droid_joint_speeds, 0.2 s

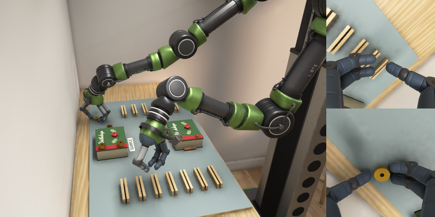R joints 0 47 29 152 44 45, 771 -253 832, 1 0 -100, -87 50 -1, 29, tips 0 -23 129, 12 23 131, -12 23 131. L joints -5 14 101 143 77 39, 617 267 953, 12 18 -98, 75 63 21, 16, tips 0 17 129, 12 -16 131, -12 -16 131. Torso joints 657. Base. Camera 726 867 1484, -21 -85 -48, -97 23 1

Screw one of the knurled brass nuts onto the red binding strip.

[0.00, 0.00, 0.00, 0.00, 0.00, 0.00, 0.77, 0.000, 0.008, 0.003, 0.000, -0.010, 0.000, 0.000, -0.013, 0.000, 0.00, 0.00, 0.00, 0.00, 0.00, 0.00, 0.88, 0.000, 0.000, 0.000, 0.000, 0.000, 0.000, 0.000, 0.000, 0.000, 0.000, 0.000, 0.000, 0.00]
